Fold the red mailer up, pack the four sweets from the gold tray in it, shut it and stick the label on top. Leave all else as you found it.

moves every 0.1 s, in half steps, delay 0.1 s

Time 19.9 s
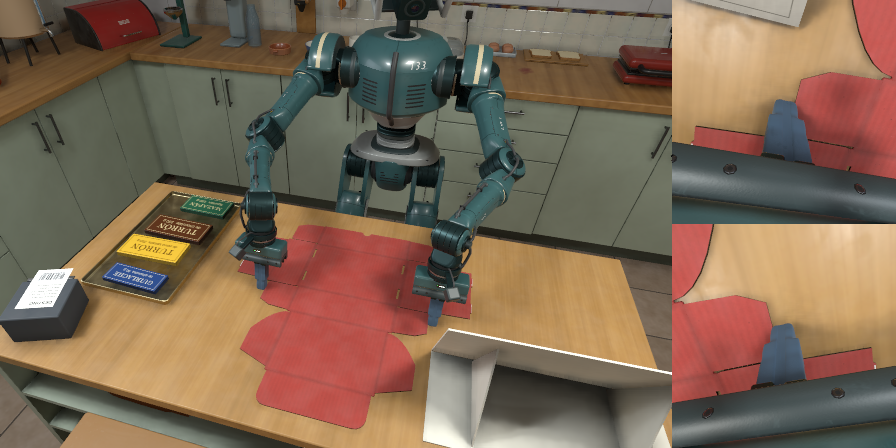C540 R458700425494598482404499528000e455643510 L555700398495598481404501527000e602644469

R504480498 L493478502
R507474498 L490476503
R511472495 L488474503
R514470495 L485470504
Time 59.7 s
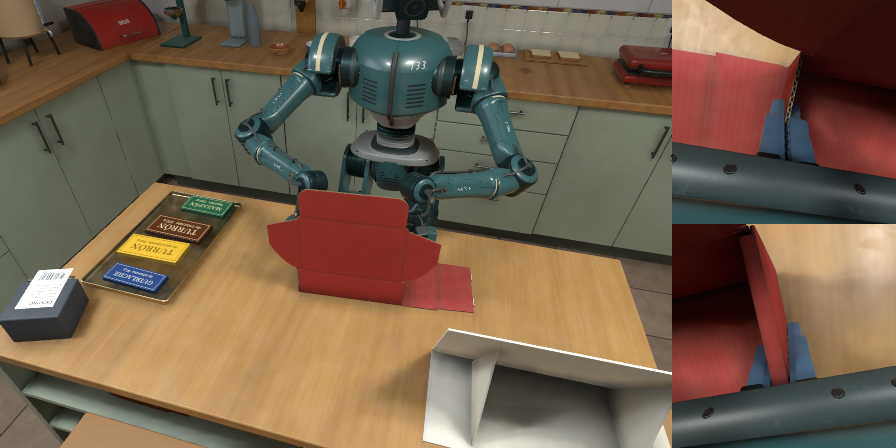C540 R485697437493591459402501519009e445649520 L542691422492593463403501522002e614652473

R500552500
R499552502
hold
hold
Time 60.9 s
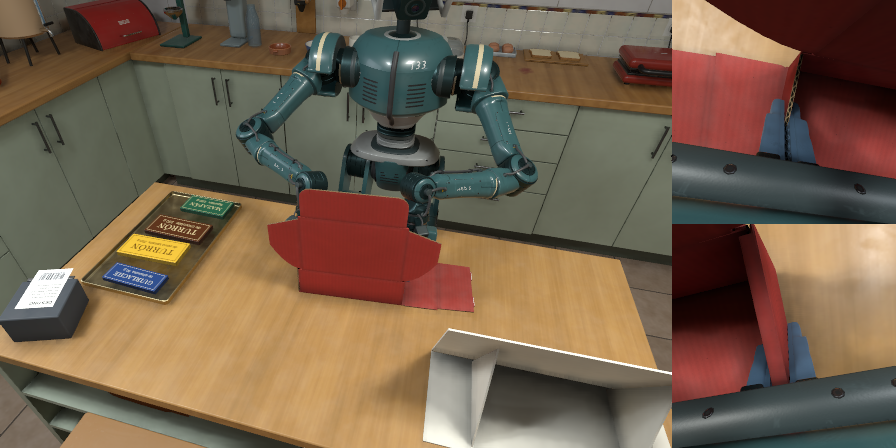C540 R485697437493591459402501518009e446649520 L542691422492592463402501522002e614652473

R501494496 L498510499
R501496496
R498500499497500500500
hold
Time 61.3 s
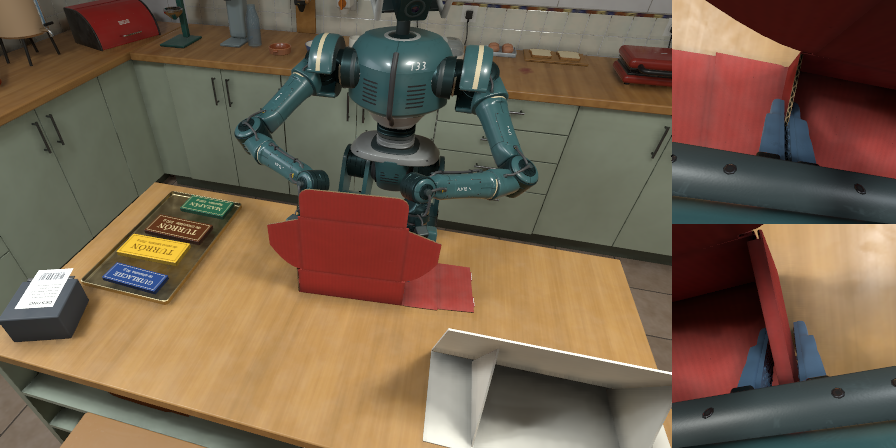C540 R485696436492591459402500519020e445648520 L542691422492593463403501522002e614652473

hold
hold
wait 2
R499504502
hold
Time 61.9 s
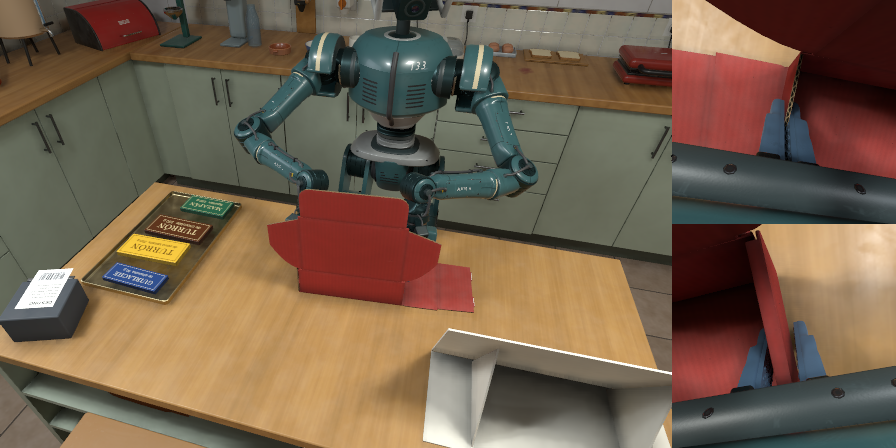C540 R485696437492591458402500519020e445648520 L542691422492593463402501522002e614652473

hold
hold
R500512497500500503480 L498504499503500500518
R500522497501500506500 L498494499
R500522500501500506500 L501466498508500499500
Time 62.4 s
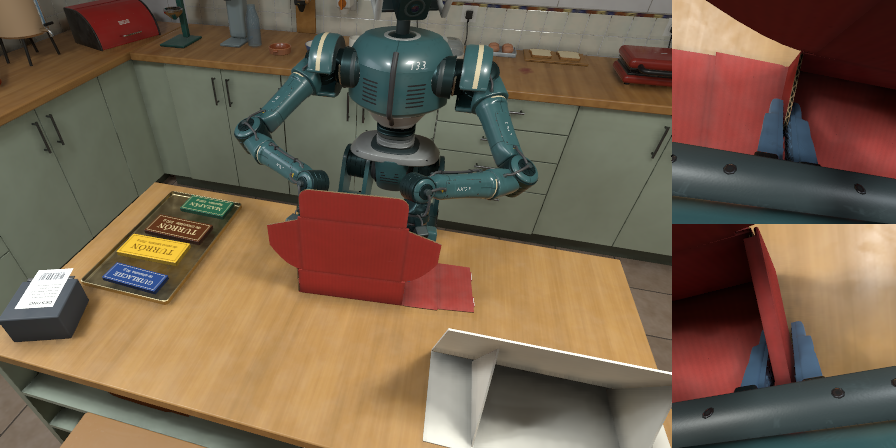C540 R485697437491590458402499519012e445648520 L542691422493593464402501522009e614652473

L508442496514500498486
R500522500 L528438496518500499500
L554448497520498497500
L584470497522498497500e548472498
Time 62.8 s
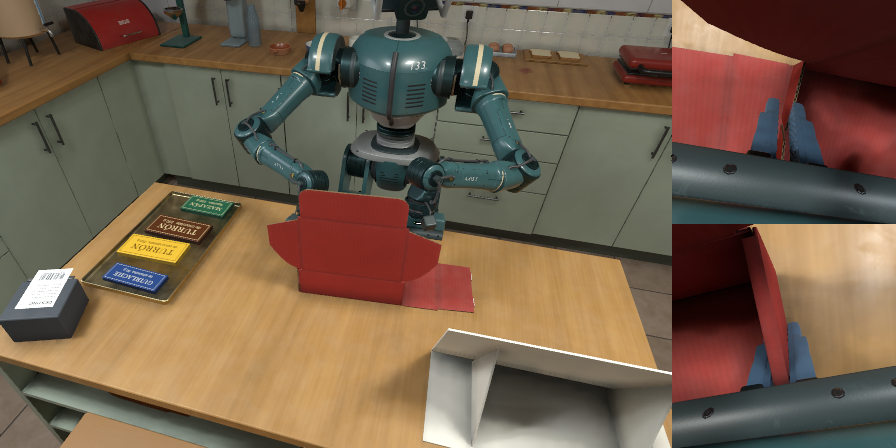C540 R484697437492590458402499518009e445648520 L546679422494596473402500522007e613647470

L606496498524498495500
L618514495524498495500
L619528493524496495500
L606536491522496497500
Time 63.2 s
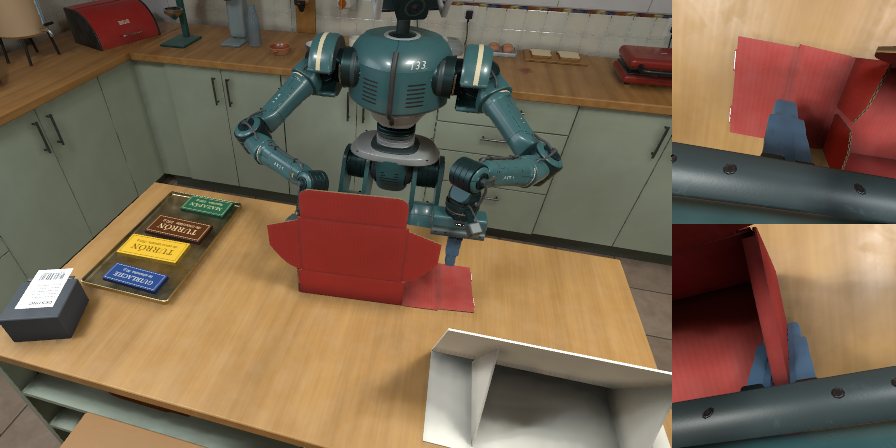C540 R485697437492590458402500518009e445648520 L569678421498599490402500520000e625643472

L587544490517498497500
L562548491510500497500
L539546494
L519528494
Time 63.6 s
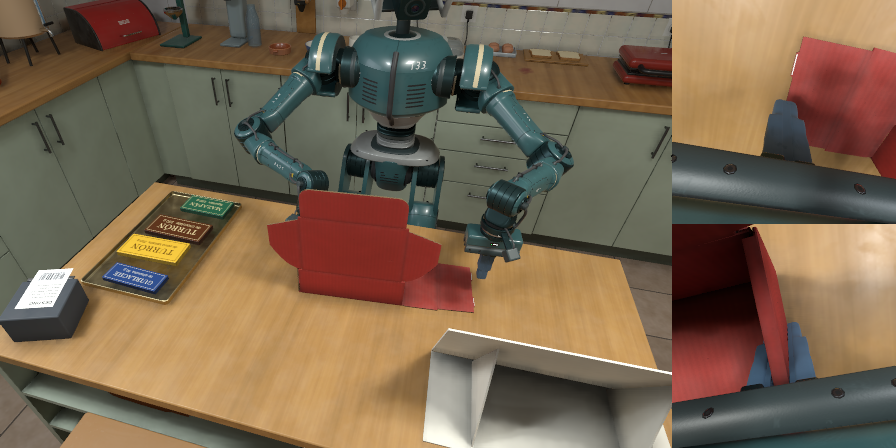C540 R485697437492590458402500518009e445648520 L586687420499600500402499519000e634644476

hold
L500502497
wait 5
L501500498
hold
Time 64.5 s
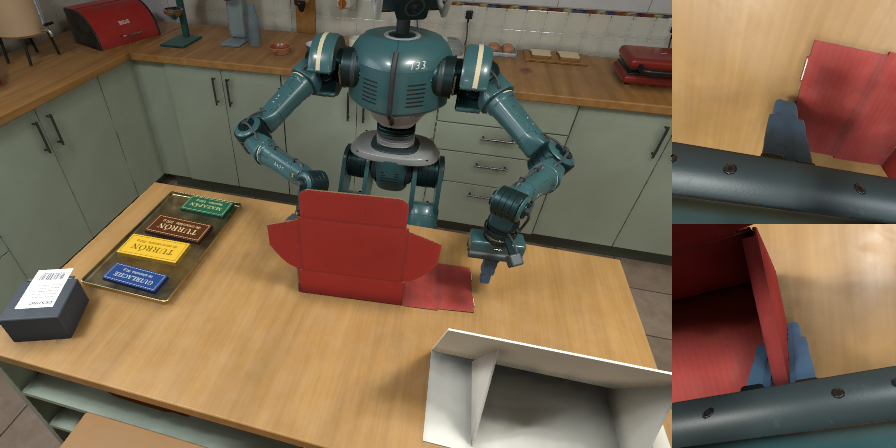C540 R485697437492590458402500518009e445648520 L588689420500600500402500519000e635645477

hold
hold
L500530497
L500554497
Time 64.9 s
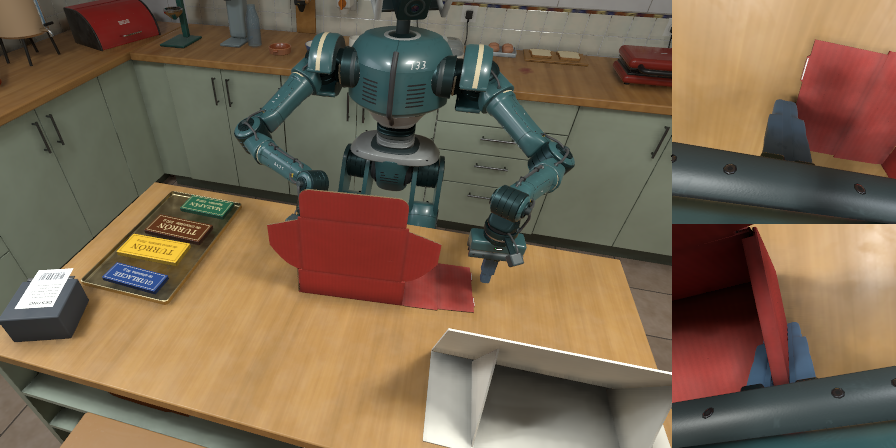C540 R485697437492590458402500518009e445648520 L588689420500600500402500519000e636645477

L500558497
L500544497
L498532499
L498520499
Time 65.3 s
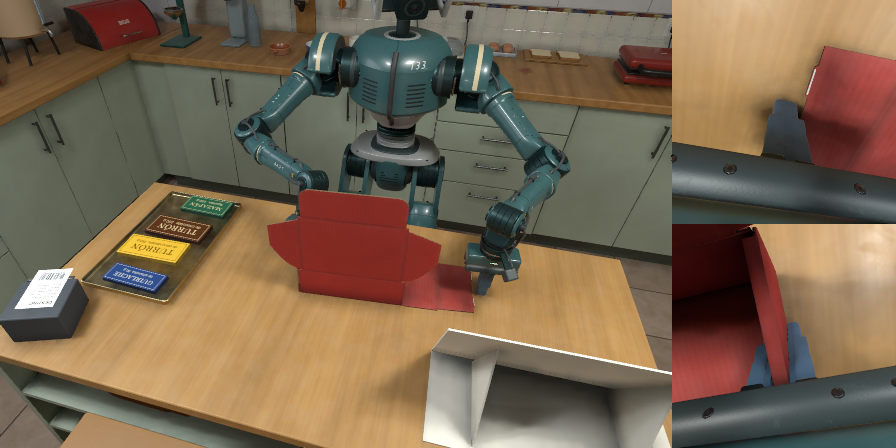C540 R485697437492590458402500518009e445648520 L588700420500600500402500519000e635649478

L500510497
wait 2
L497506498
L494502498
L490502500
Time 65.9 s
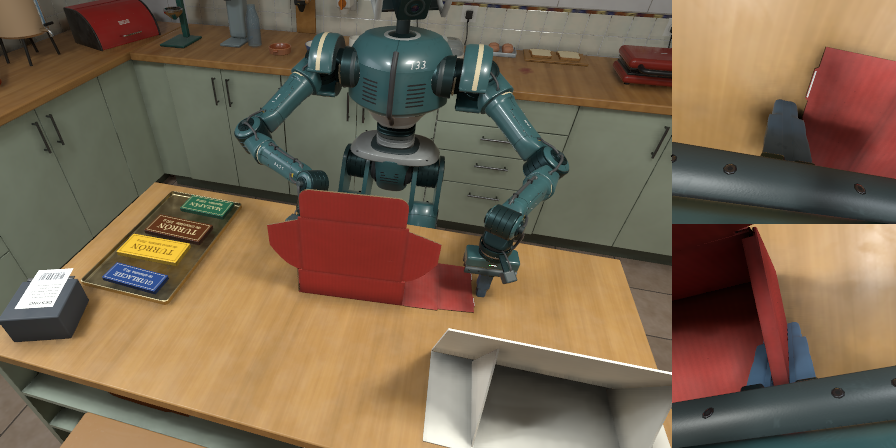C540 R485697437492590458402500518009e445648520 L588701420500600500402500519000e634649478

L487502501
L490502500
L490502500
hold
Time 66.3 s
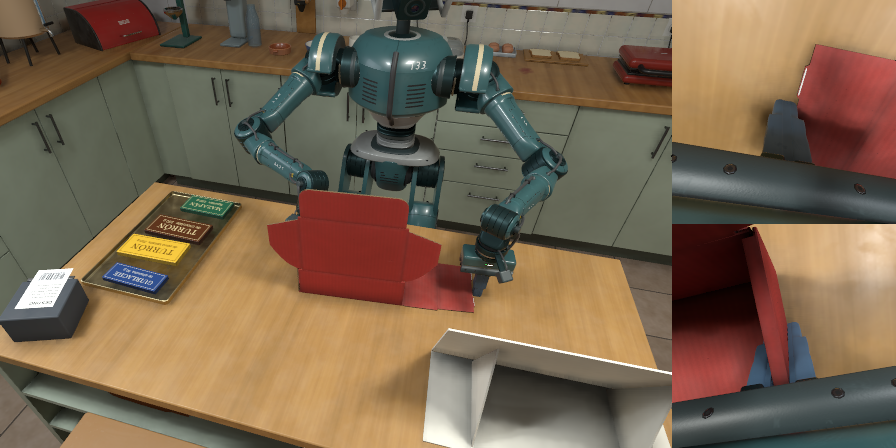C540 R485697437492590458402500518009e445648520 L586701420500600500402500519000e633650478

hold
L493496500
L490490500
L488484499
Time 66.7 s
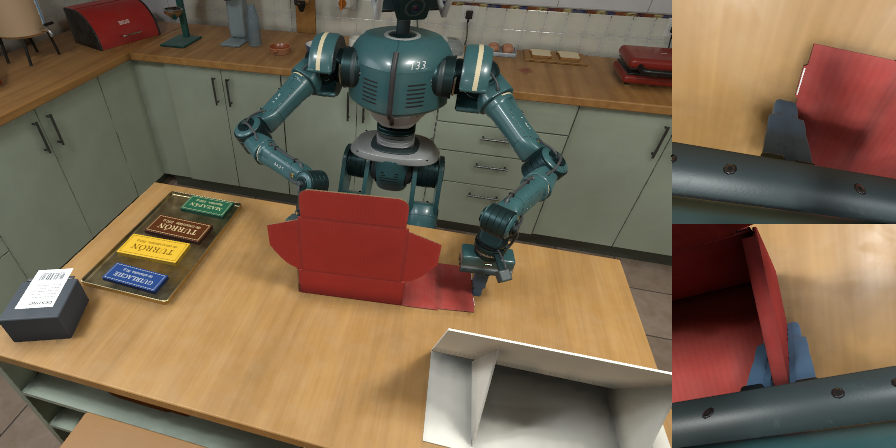C540 R485697437492590458402500518009e445648520 L585700420501600500402501518000e633650478

L487480501
L484474501503500510500
L482472501503500520500
L477472501505502531500e518494506
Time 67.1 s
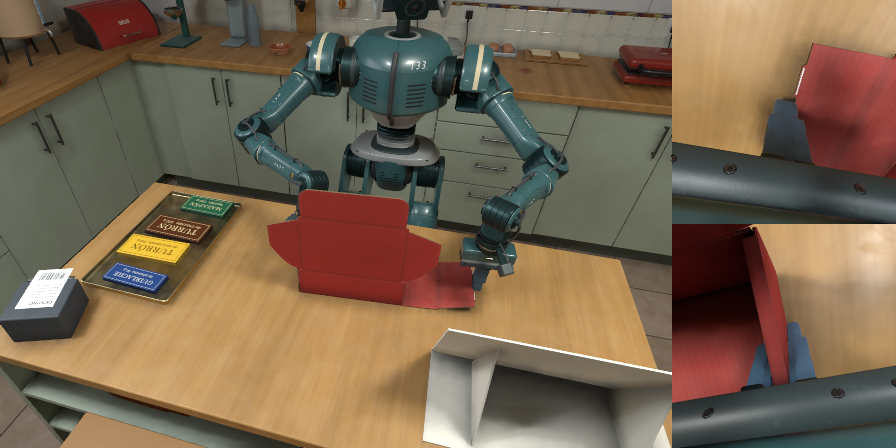C540 R485697437492590458402500518009e445648520 L584695420497600501402497518000e633648477

L472472501508502540500
L466474502510500547500
L461480506509500552500
L456490505508500550500
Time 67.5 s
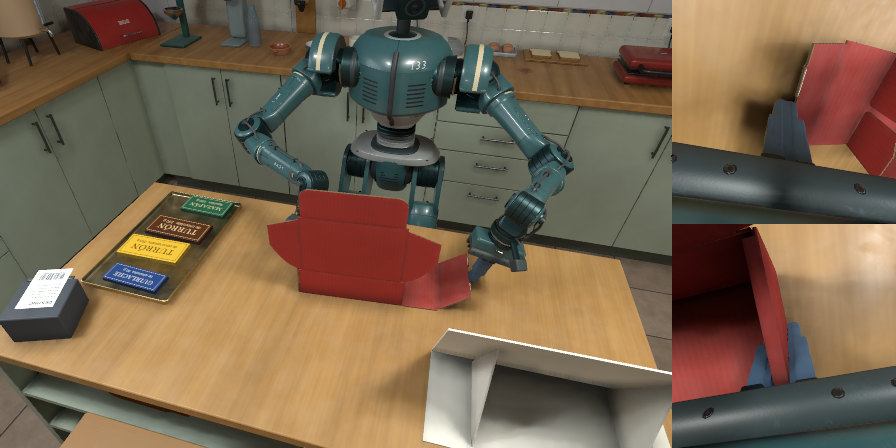C540 R485697437492590458402500518009e445648520 L580689421469595506407468517000e637648479

L462498504508500543500
L477506501506500529500
L491516498503500517500
L487522501
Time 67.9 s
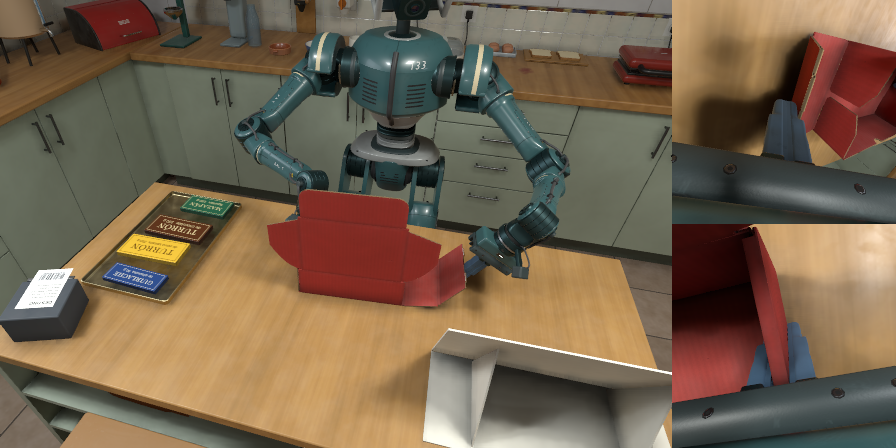C540 R485697437492590458402500518009e445648520 L574689422445583511419444515000e638653482

L479518502500500503512
L476498502
L476478502500500500525
L475466504502500501500
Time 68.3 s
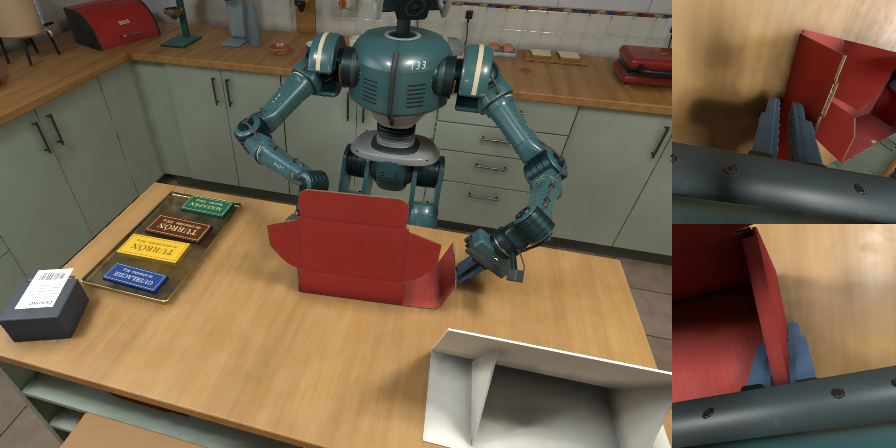C540 R485697437492590458402500518009e445648520 L571690423443582511420442515010e637654483

L470462503502500504521
L461464506
L454470506499500504520
L447480508501500506500
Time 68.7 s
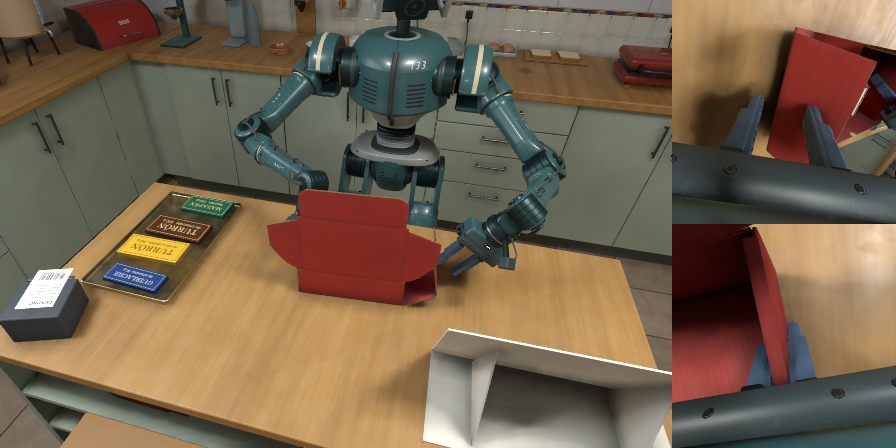C540 R485697437492590458402500518009e445648520 L563681424442580511421441515044e635653481

L444488509502500504517
L441498509
L434504509500502500497
L427506511500502497500
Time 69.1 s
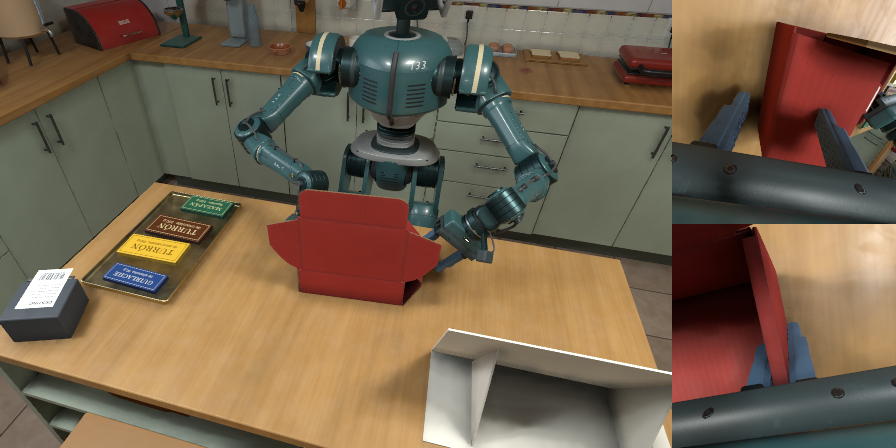C540 R485697437492590458402500518009e445648520 L551679427439579511423438515066e630654478

L427508511499500492493
L451514506495500484500
L477520501488500476494
L492522497480498470500e489482487
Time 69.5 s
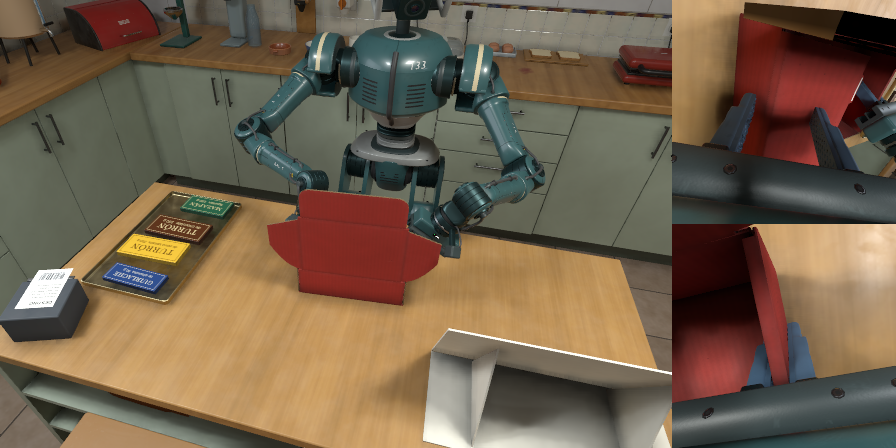C540 R485697437492590458402500518009e445648520 L539680429446584509418446517051e620654475

L499528494474496464493
L503528492470494460500
L502528491467494461492
L505524489465492467500
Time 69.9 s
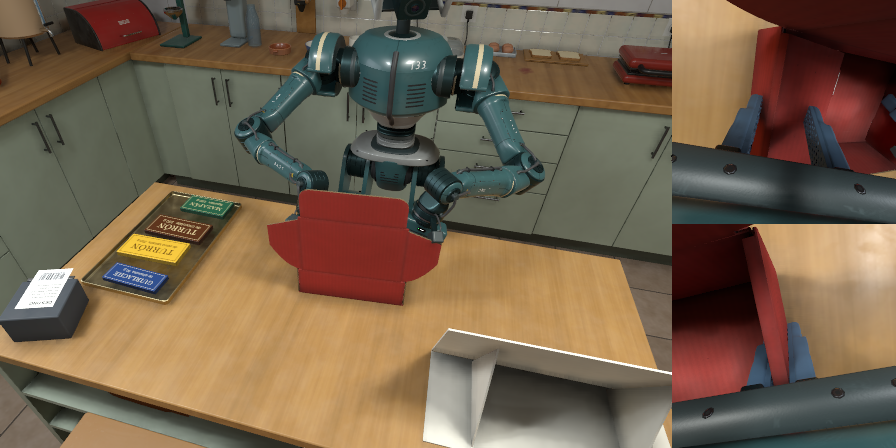C540 R485697437492590458402500518009e445648520 L539684428471595488406474522040e618651473

L505522489463490473490
L508522489468490479500
L507520490475494487490
L508528493486496492500
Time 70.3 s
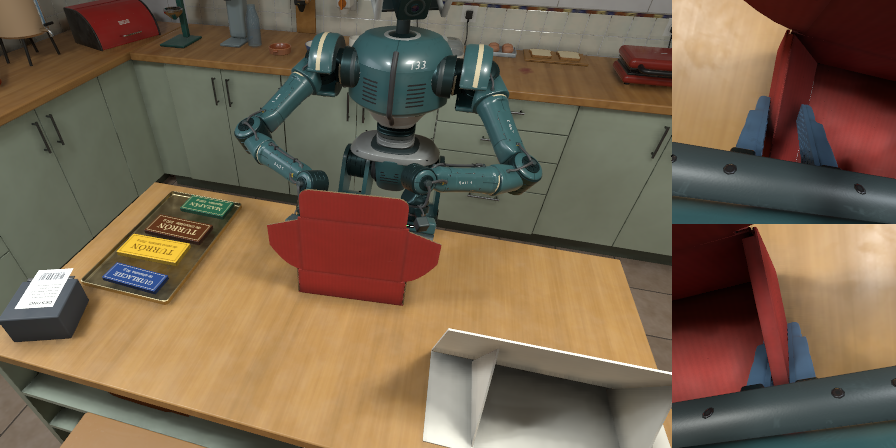C540 R485697437492590458402500518009e445648520 L540688426489592463402497520025e616650472

L504534495495498496495
L505536496
L506536499503500500494
L507532498
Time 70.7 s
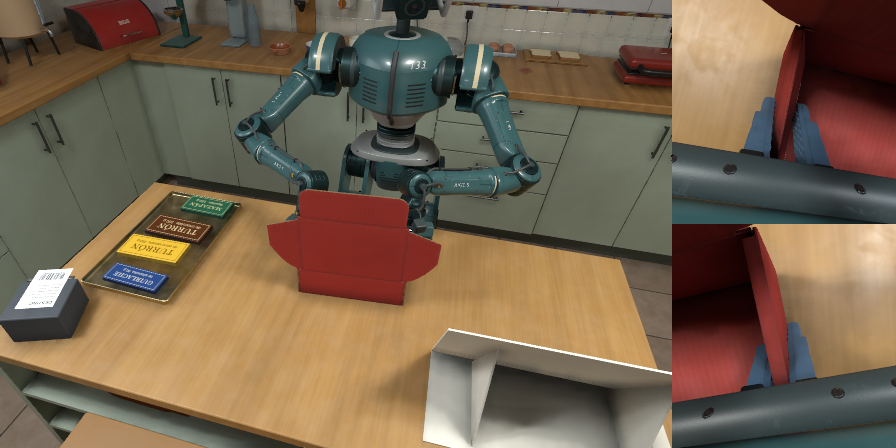C540 R485697437492590458402500518009e445648520 L541691426492590458402500519017e616652473

L504526498503500500492
L504518498503500500484
hold
L501514498
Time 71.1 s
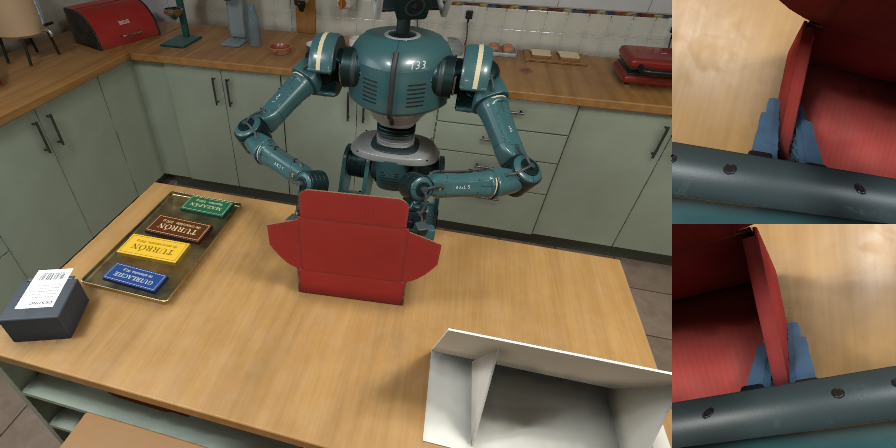C540 R485697437492590458402500518009e445648520 L542693426492590458402500518010e617653474

L501512498
L501510498
hold
hold
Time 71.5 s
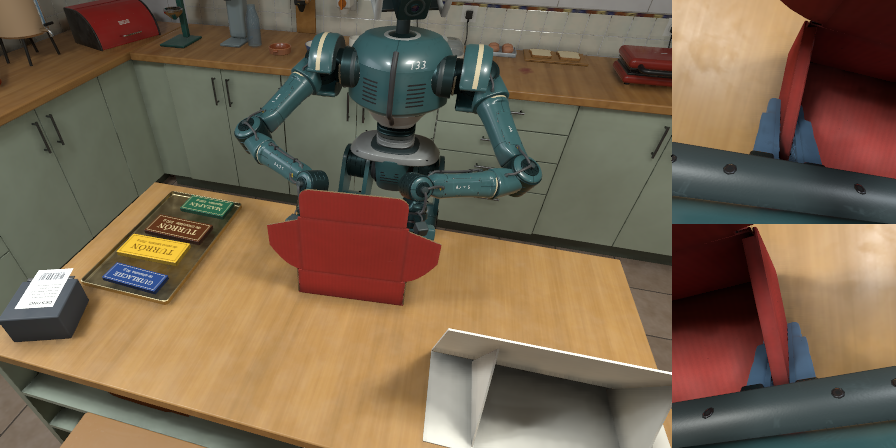C540 R485697437492590458402500518009e445648520 L542693426492590457402500519009e617653474

hold
hold
hold
hold
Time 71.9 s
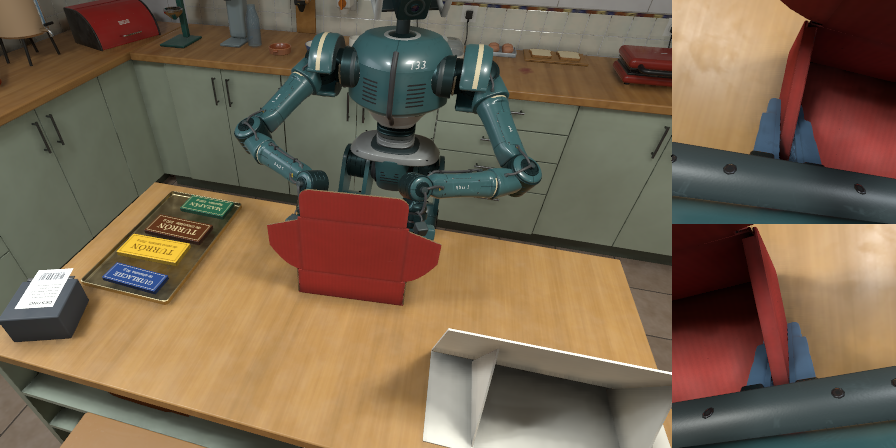C540 R485697437492590458402500518009e445648520 L542693426492590457402501518009e617653474

hold
L501516498503500502506
L500524500
L501534498
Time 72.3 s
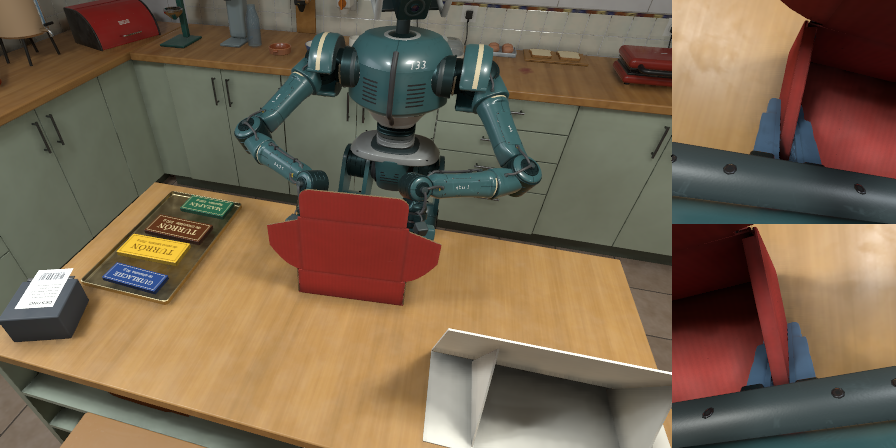C540 R485697437492590458402500518009e445648520 L542693426492590457402500518009e617653474

L501540498503500500506
L500544500
L500542500
L500546500
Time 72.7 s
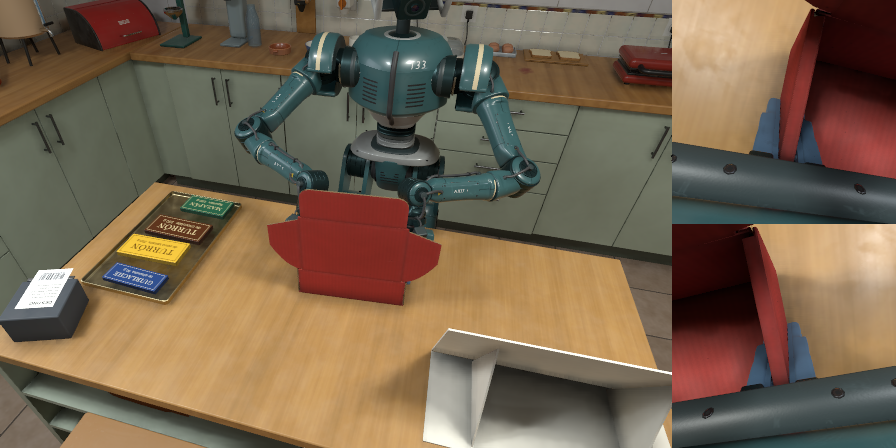C540 R485697437492590458402500518009e445648520 L542697425493590457402501518009e617654475

L500552500
L501550498
hold
L500546497
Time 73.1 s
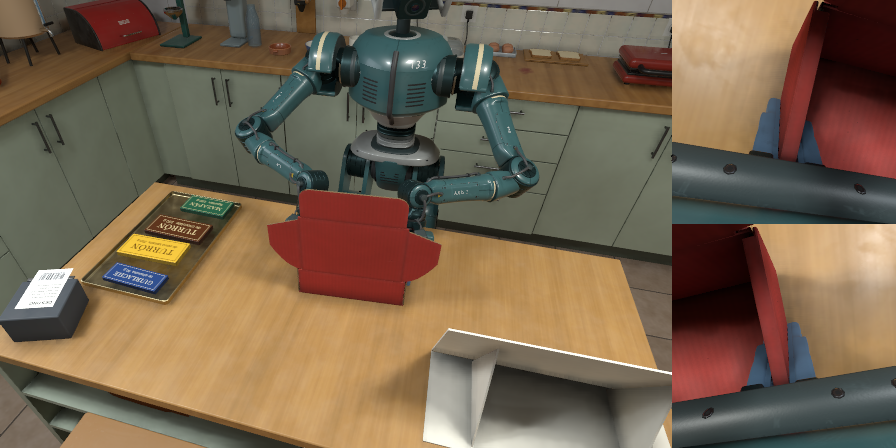C540 R485697437492590458402500518009e445648520 L542698426493591459402500518010e616655475

hold
hold
hold
hold
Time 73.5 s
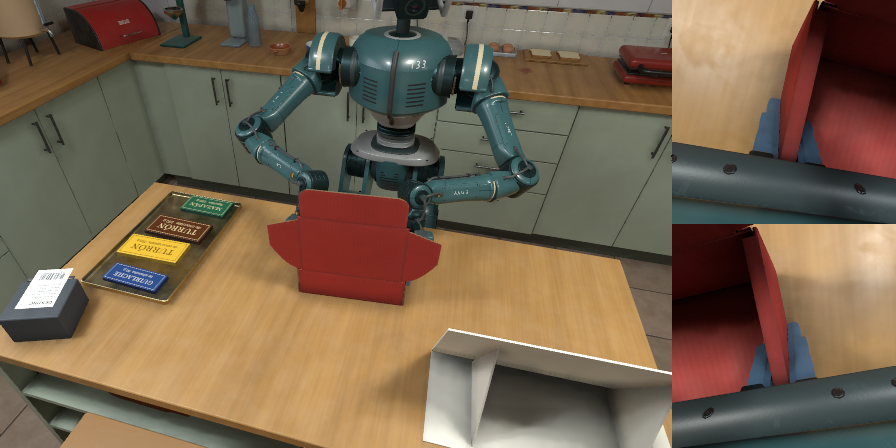C540 R485697437492590458402500518009e445648520 L542698426493591459402500518010e616655475

R498512499500500503515 L500524497499502502490e506502502
R498500499499500502500 L501506498500500500500
R499474504499500502500 L500500497
R502444514
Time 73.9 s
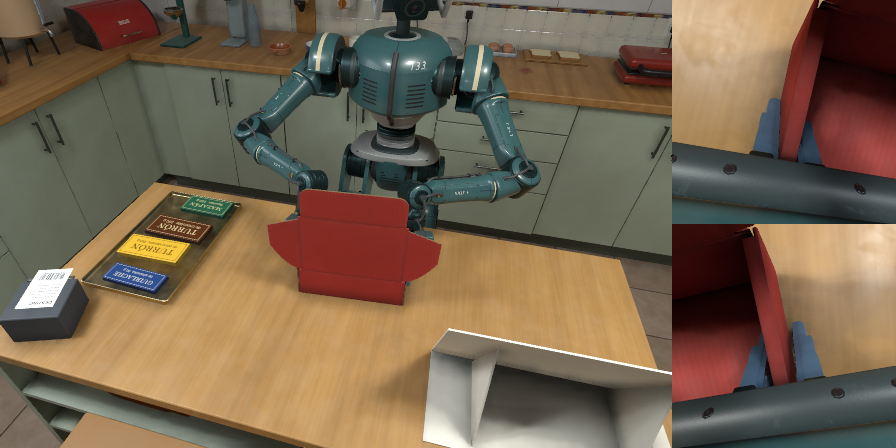C540 R484696437492591458402500518022e445648521 L542698426493591460402501518009e616654474

R501418523
R496410529502498501540 L501502498
R477422535504492501540
R458438541509482502534
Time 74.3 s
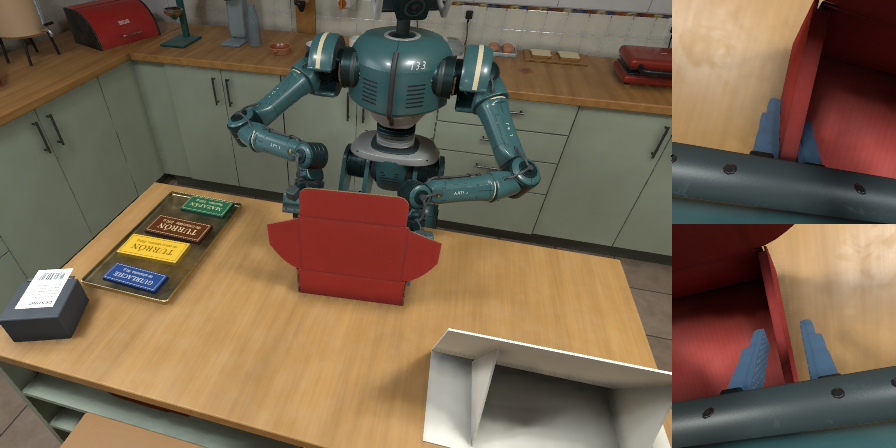C540 R484679442492590458401499516037e441643521 L542698426493591460402500518009e616654474

R430458548510472503500
R411476551512464504500 L500500500499502502500
R396498543515462503500e447474568 L499490514499506502500
R391514534516462505500e459476559 L497480528499512502500
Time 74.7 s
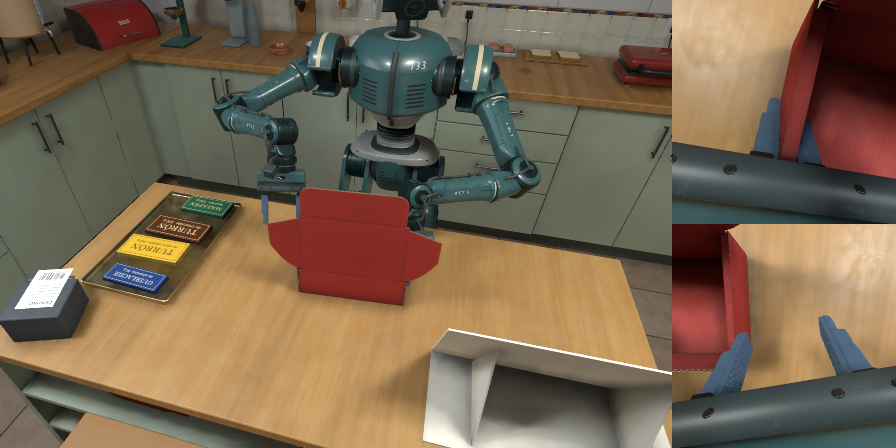C540 R468671453499593464400496494067e430637532 L542698426492591460402500519009e617654474

R389524526515462503500 L498478530500512500500
R387532522515460503500 L498480523500510500500
R386536520515460503500 L498488513
R386536520514462505500
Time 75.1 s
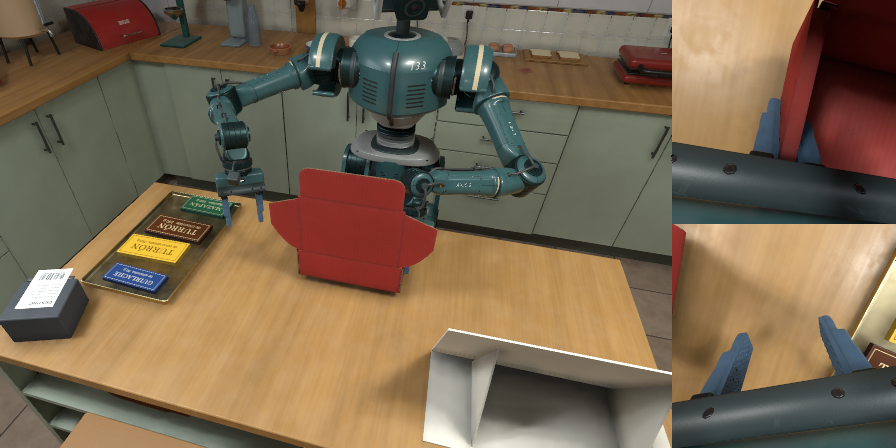C540 R444676458505597475406496465067e423633543 L542693432489591460404500527009e619653475

R387534519514462505500
R391534519514462505500
R401530517514466505500
R415526514511470505500
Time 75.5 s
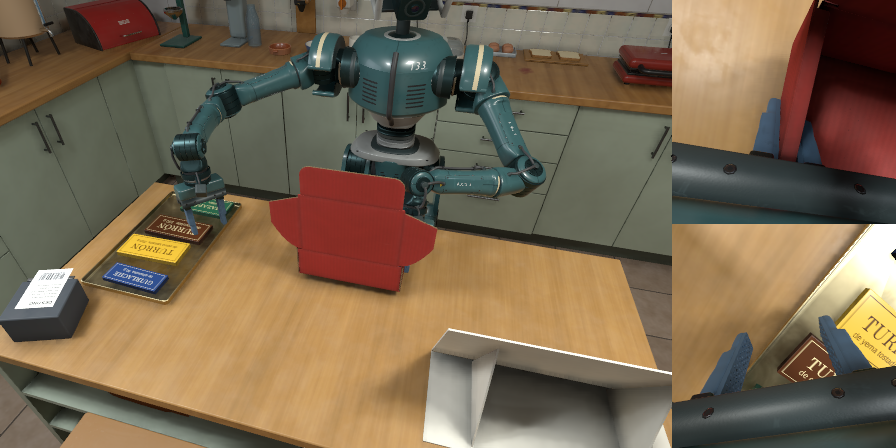C540 R419684462507599487420498441067e422633544 L542693432489591460404500527009e620653475

R432520512508476506500
R448516509506482505500
R472508504503490502500
R492504501502496501500
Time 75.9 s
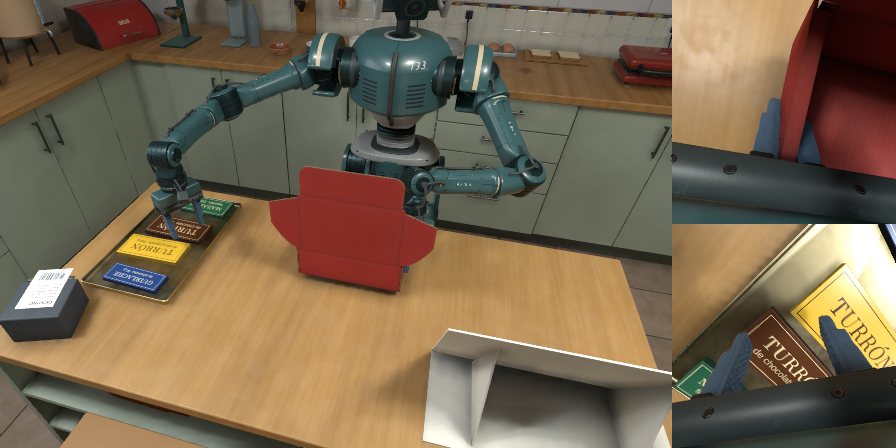C540 R406688464507600494430500428067e424633540 L542693432489591460404500527009e620653475

hold
hold
hold
hold
L499498502
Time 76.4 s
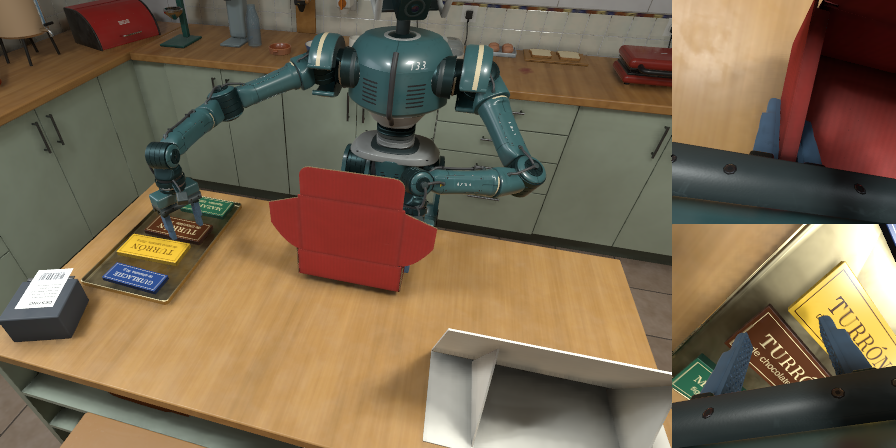C540 R406688464506600494431500428067e425633539 L542693432489591460404500527009e620653475

R500500500 L500498503
hold
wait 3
B500497502
B499493506
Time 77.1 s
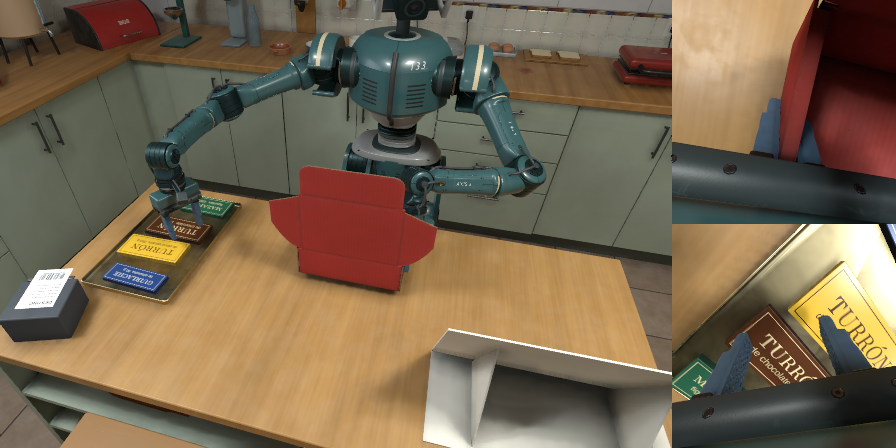C540 R406688464506600494431500428067e425633539 L542693432489591460404500527009e620653475

L497498500500502500500 B498488509
B497485511
B497481514
L500500500 B497478516
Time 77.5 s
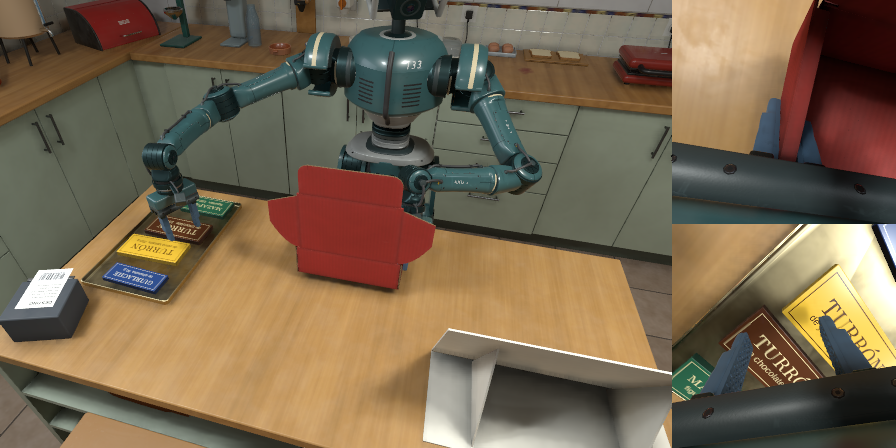C540 R404688463506600494433500426067e421633538 L541693434490591460403501525009e618653478

B496475519
B495472521
B495470523
B495467524
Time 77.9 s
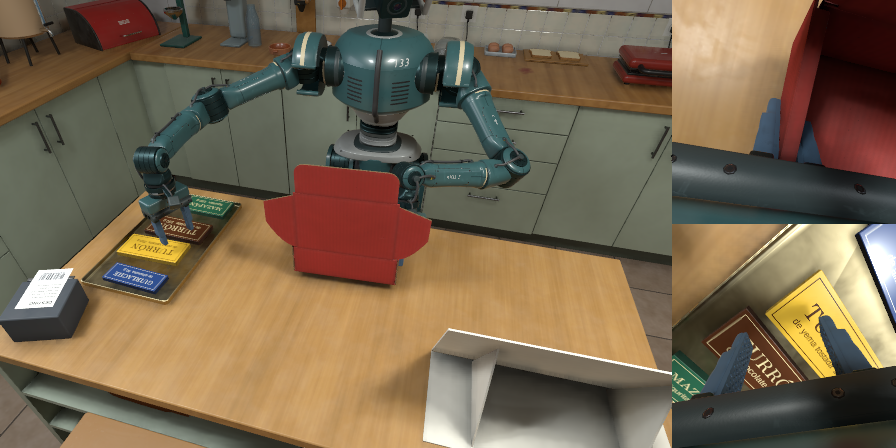C540 R400688459507600495437500423067e413633535 L539693438492591459402501520009e613653486

R498500499 B495465526
B495464527
B495463528
B494462528
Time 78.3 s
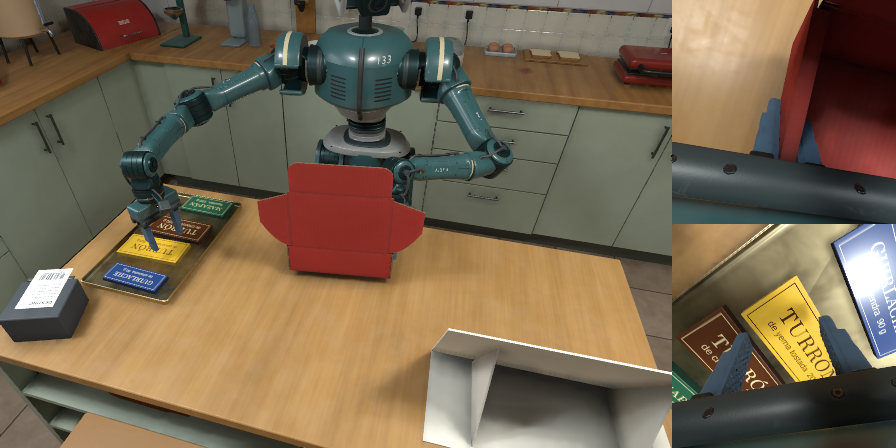C540 R395688454507600495443500418067e403632531 L535693444496591459401501512009e605653497

B494461529
B494461529
B495461529
B495462528
